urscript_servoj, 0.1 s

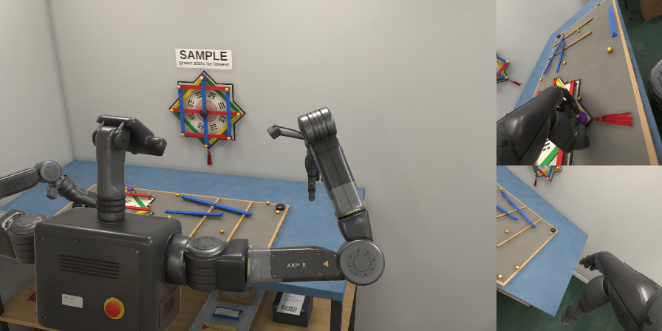R joints 102 80 -28 112 -86 115 -150, 365 -412 277, 0 0 -100, 100 0 0, 96, tips 15 -12 123, 21 106 124, 4 106 125, -13 107 122, -28 104 102. L joints 110 84 -94 114 110 -60 -36, 448 320 22, 3 3 -100, -49 87 1, 19, tips 16 -23 107, 17 -70 108, 6 -44 72, -10 -41 63, -21 -40 57. Torso joints 140. Base. Camera -836 -599 853, 88 27 -39, 28 -96 -3
servoj([1.7888, 1.4034, -0.4836, 1.9611, -1.4991, 2.0096, -2.6247]) # right
rq_move(0) # right
set_thumb([0.015, -0.012, 0.123]) # right
set_index([0.021, 0.106, 0.124]) # right
set_middle([0.004, 0.106, 0.125]) # right
set_ring([-0.013, 0.107, 0.122]) # right
set_little([-0.028, 0.104, 0.102]) # right
servoj([1.9197, 1.4649, -1.6430, 1.9879, 1.9187, -1.0442, -0.6266]) # left
rq_move(205) # left
set_thumb([0.016, -0.023, 0.107]) # left
set_index([0.017, -0.070, 0.108]) # left
set_middle([0.006, -0.044, 0.072]) # left
set_ring([-0.010, -0.041, 0.063]) # left
set_little([-0.021, -0.040, 0.057]) # left
set_torso([0.140])
set_base([0.000, 0.000, 0.0000])

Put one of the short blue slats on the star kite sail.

servoj([1.9211, 1.4657, -1.6412, 1.9880, 1.9200, -1.0472, -0.6264]) # left
rq_move(204) # left
set_index([0.017, -0.071, 0.107]) # left
set_middle([0.006, -0.044, 0.074]) # left
set_ring([-0.009, -0.041, 0.066]) # left
set_little([-0.022, -0.041, 0.057]) # left
set_base([0.000, 0.000, 0.0002])
